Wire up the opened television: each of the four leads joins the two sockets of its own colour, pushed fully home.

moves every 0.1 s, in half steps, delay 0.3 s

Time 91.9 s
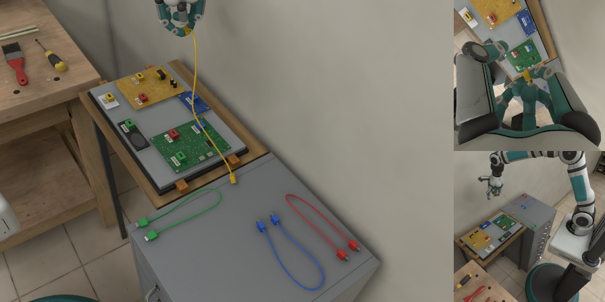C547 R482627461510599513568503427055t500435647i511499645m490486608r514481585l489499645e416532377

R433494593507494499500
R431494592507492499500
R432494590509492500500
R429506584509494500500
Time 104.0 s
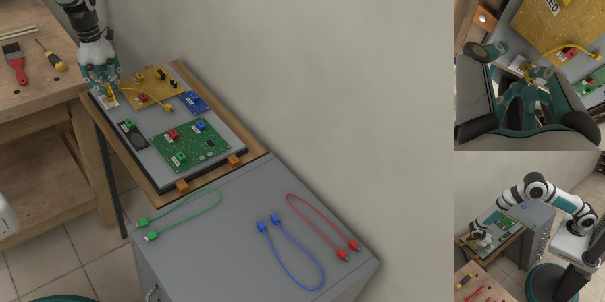C547 R429695482520597485538478410054t500435647i511498645m490486608r514481585l489502643e403564418

R501504494
R501506494
R500508496
R499510497
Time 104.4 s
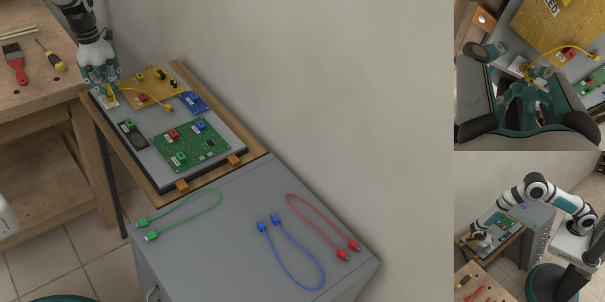C547 R429695482521597485537478410054t500435647i511498645m490486608r514481585l489502643e402564418

R500510500
R501512498
hold
hold
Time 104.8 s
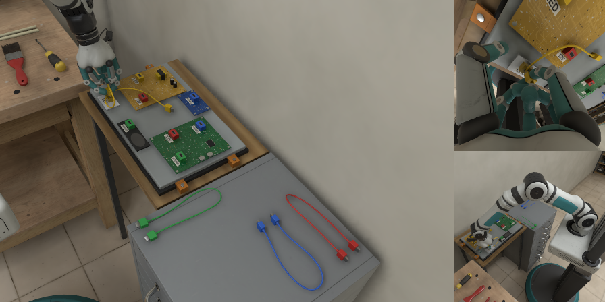C547 R429696482521597485537478410054t500435647i511500644m490486608r514481585l489504642e402565418

hold
hold
hold
hold
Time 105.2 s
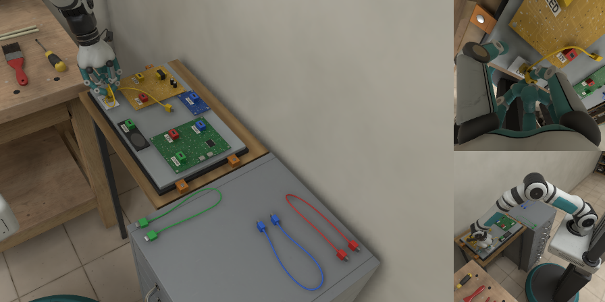C547 R429696482521597485537478410055t500435647i511500644m490486608r514481585l489505642e403565419

R499498497
R501488498
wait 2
R500496496
hold
